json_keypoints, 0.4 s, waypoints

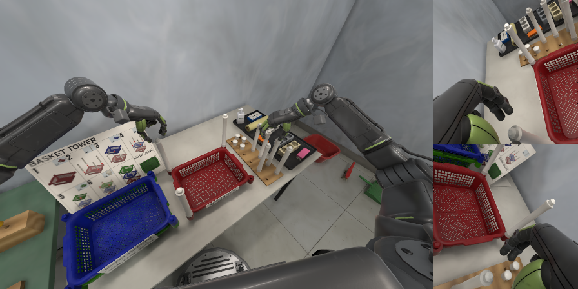R 494 -323 266, 0 1 -100, 42 91 1, 51, tips 15 14 125, 23 80 125, 6 80 126, -10 40 66, -21 39 60. L 517 138 329, -1 0 -100, -64 77 1, 36, tips 15 -21 125, 23 -73 125, 6 -72 125, -10 -40 66, -21 -39 60. Base. Head -10 47. Camera 103 -16 693, 67 -12 -73, -17 -98 0
{"right": {"points": [494.1, -323.6, 386.5, 479.3, -355.0, 266.3, 509.0, -290.8, 266.7], "thumb": [14.6, 14.1, 124.6], "index": [23.3, 79.7, 125.3], "middle": [6.5, 79.8, 125.8], "ring": [-9.9, 40.5, 66.2], "little": [-21.4, 39.4, 59.5]}, "left": {"points": [518.5, 137.7, 449.4, 498.8, 159.4, 329.7, 535.0, 116.2, 329.2], "thumb": [15.2, -21.2, 124.5], "index": [23.4, -72.8, 125.0], "middle": [6.3, -72.4, 125.2], "ring": [-9.8, -40.2, 65.9], "little": [-21.5, -38.7, 59.6]}, "base": [0.0, 0.0, 0.000], "head": [-0.175, 0.820]}

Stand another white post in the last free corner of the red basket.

{"right": {"points": [494.1, -322.5, 386.9, 479.0, -354.0, 266.8, 508.9, -289.7, 267.1], "thumb": [14.7, 13.9, 124.6], "index": [23.3, 79.9, 125.3], "ring": [-9.9, 40.3, 65.9], "little": [-21.0, 39.4, 59.3]}, "left": {"points": [525.6, 140.9, 443.7, 506.2, 162.4, 323.9, 544.0, 120.3, 323.6], "thumb": [14.8, -21.0, 124.5], "middle": [6.0, -72.4, 125.5], "ring": [-10.7, -40.3, 66.2], "little": [-21.2, -38.6, 59.6]}, "base": [0.0, -0.1, 0.000]}
